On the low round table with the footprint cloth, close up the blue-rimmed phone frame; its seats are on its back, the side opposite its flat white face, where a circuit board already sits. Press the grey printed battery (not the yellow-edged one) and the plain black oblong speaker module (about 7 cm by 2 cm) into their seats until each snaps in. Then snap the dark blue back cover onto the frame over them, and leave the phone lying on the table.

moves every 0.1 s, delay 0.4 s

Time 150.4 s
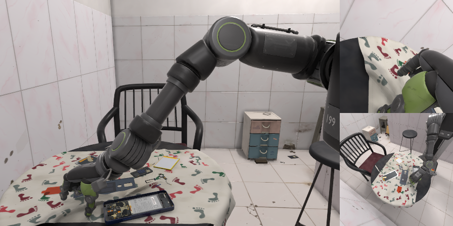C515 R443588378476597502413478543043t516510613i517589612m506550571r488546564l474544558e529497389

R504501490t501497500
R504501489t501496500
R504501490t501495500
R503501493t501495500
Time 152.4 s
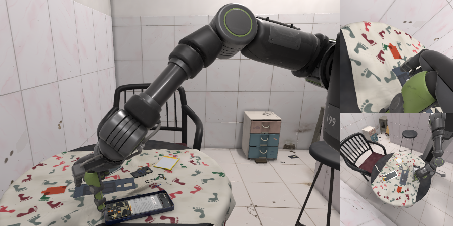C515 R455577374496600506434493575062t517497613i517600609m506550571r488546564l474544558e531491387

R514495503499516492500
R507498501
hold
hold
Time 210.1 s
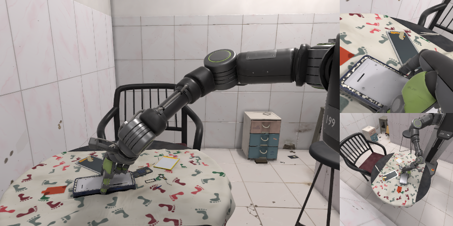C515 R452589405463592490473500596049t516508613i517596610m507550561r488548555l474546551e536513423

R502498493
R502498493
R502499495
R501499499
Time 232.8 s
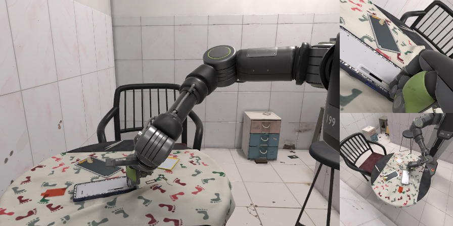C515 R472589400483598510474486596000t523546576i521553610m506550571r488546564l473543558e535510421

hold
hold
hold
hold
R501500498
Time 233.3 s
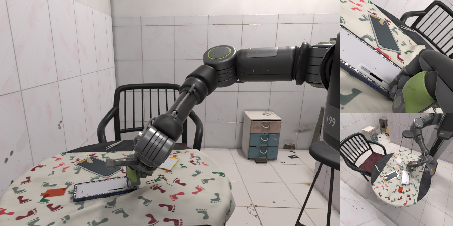C515 R472589400483598510474486596000t523546576i521553610m506550571r488546564l473543558e535511421

Ri500499500
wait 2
R500500498i500498499
hold
Ri500497499
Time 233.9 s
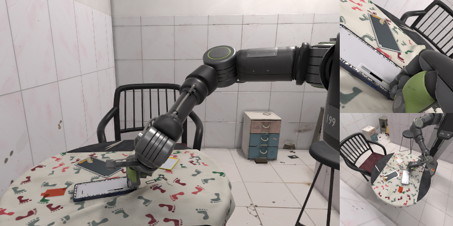C515 R472589400483598510474486596000t523546576i521554610m506550571r488546564l473543558e534511420

hold
hold
R500502500
R500503500i500499500
R501505500
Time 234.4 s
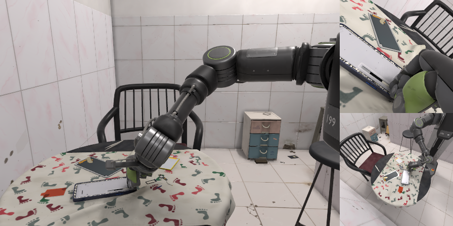C515 R472589400483598510474486596000t523547576i521553610m506550571r488546564l473543558e534511420

R500506500
R500508500
R500510500
Ri500501500
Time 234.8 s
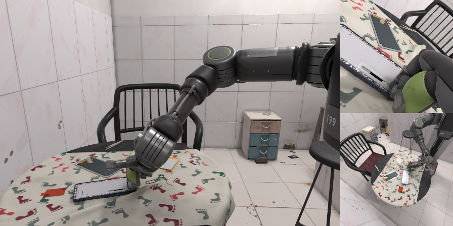C515 R472589400482598510474486596000t523546576i521552610m506550571r488546564l473543558e534511420

hold
hold
hold
Ri500502501
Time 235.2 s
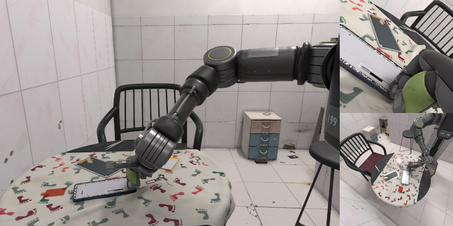C515 R472590400481598510475485596000t523546576i521551609m506550571r488546564l473543558e534511420

hold
hold
Ri499503501
hold
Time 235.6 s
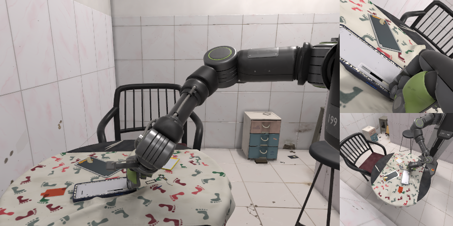C515 R472590400481598510475485596000t522545576i521551609m506550571r488546564l473543558e534511420

hold
R501510500
Ri499504501
hold
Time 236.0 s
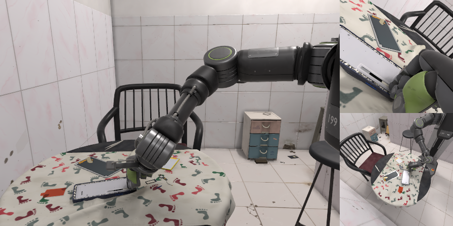C515 R472589400481598510475485596000t523546576i521551609m506550571r488546564l473543558e534511420

hold
Ri499505501
hold
hold
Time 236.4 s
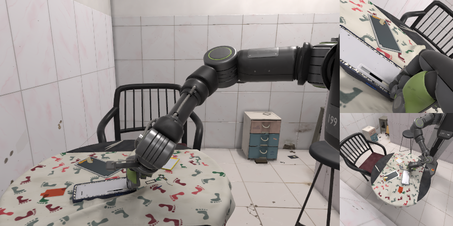C515 R472590400481598510474485596000t523546576i521552609m506550571r488546564l473543558e534511420

hold
Ri499506502
hold
hold
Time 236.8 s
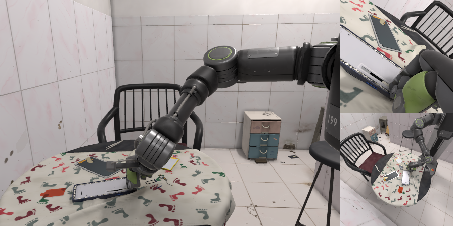C515 R472590400481598510474485596000t522545576i521552609m506550571r488546564l473543558e534511420

hold
hold
hold
hold
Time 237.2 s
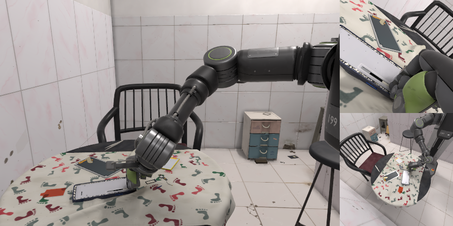C515 R472589400481598510474485596000t523546576i521552610m506550571r488546564l473543558e534511420

hold
hold
hold
Ri499506502
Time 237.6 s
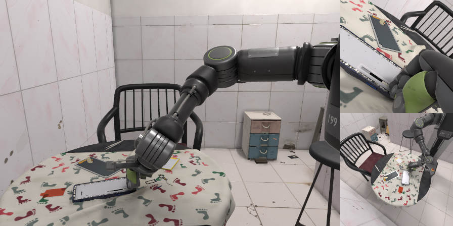C515 R472589400481598510474485596000t523546576i521552610m506550571r488546564l473543558e534511420

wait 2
R501502501
R500494501
R492490501
R482488500i500502500
R471492499i501497499
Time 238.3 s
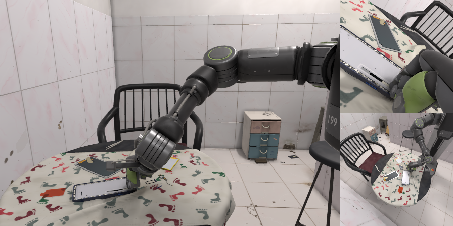C515 R472589400481598510474485596000t523546576i521553610m506550571r488546564l473543558e534511420

R465497499i501496499e492508479
R467502499e493514479
R473504499i500499500
R484507499
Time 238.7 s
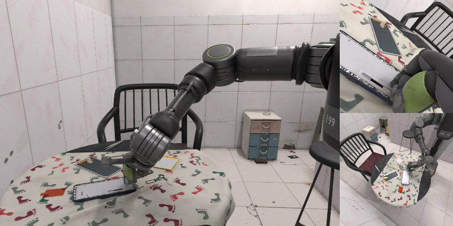C515 R468586400483598510474486596000t523547576i520557611m506550571r488546564l473543558e533510417

R494509499
R500510499
R501509500
R501510499
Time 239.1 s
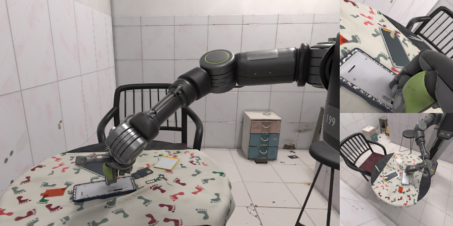C515 R455587400483598510474486596000t523546576i521554610m506550571r488546564l473543558e530514409

R501511499
R501508499
R501504499
R501496499
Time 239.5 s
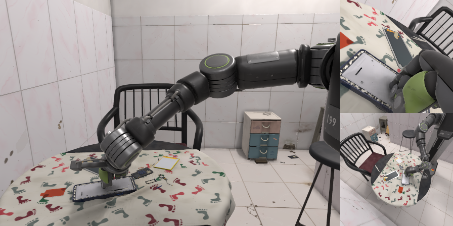C515 R455589400482598510475485596000t523546576i521553610m506550571r488546564l473543558e530516408

R499490498
R489488493499500502500
R478491488498500505500
R471497483498500507500
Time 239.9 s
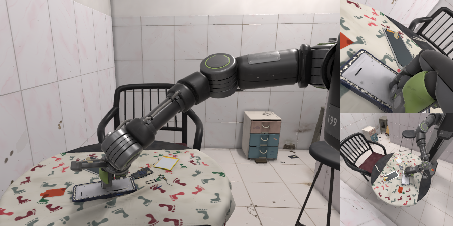C515 R455589400482598510474485596000t523546576i521553610m506550571r488546564l473543558e530515408

R470501484498500508500
R480506488
R491509494
R498510498
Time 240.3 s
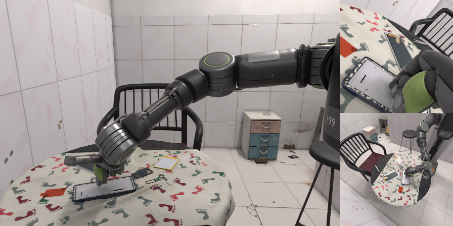C515 R449586397479597508475486596000t523546576i521554610m506550571r488546564l473543558e529516402

R500509500
R501509500
R501511499
hold
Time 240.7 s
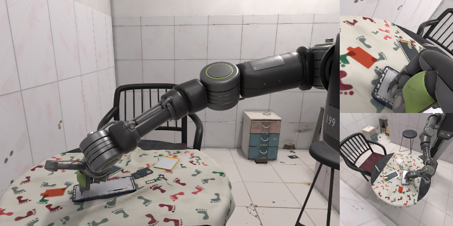C515 R442589393474596507476487596000t523546576i521554610m506550571r488546564l473543558e529521392

R501509499
R501500499499499499500
R501490499
R501480500i499500500e497486516
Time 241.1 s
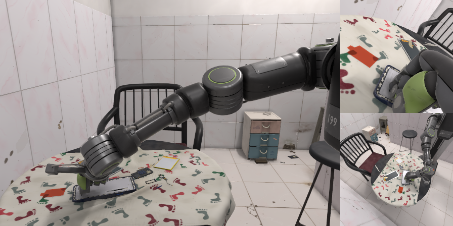C515 R442589393472596508476485596000t523546576i521552610m506550571r488546564l473543558e530523391

R501473500e498485514
R502481499i500499500
R501491499
hold
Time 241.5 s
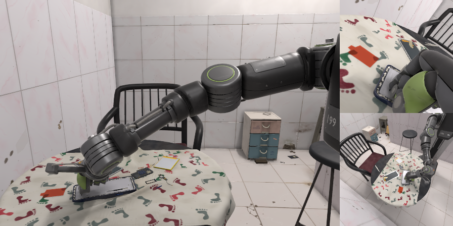C515 R442588393473596507475487596000t523546576i521553610m506550571r488546564l473543558e529519395

hold
hold
Rt500500502i500502501
Rt499498513i498514503
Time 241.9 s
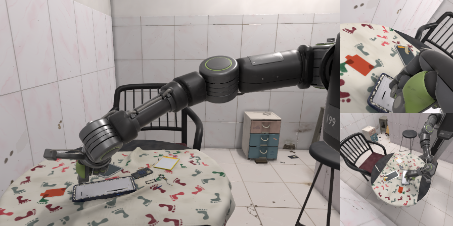C515 R442582393473596506475487596000t523546576i521553610m506550571r488546564l473543558e529516397

Rt496482532i497530503
Rt495461535i497540499l501500500
Rt495455525i498535496
hold
hold
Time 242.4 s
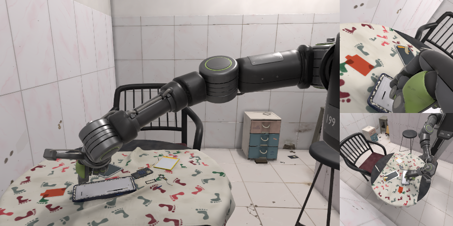C515 R442582393473596506475487596000t522544589i519565613m506550571r488546564l473543558e529516397

Rt499492499
hold
hold
R509501507495498503500
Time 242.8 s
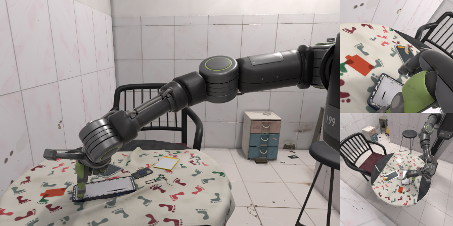C515 R442582393473596506475487596055t517501614i517596610m506550571r488546564l474543558e529516397

R518504514490496506500
R525506519486494508500
R527508518485494507500
R522509513487495506500
R513511506e513503523
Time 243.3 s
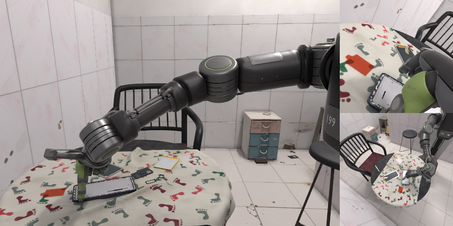C515 R443582394471596503474489596059t516498613i517596610m506550571r488546564l474543558e530513407

R504512501e504509506
R501514499e500508498
R501511499
R501505499500500500500
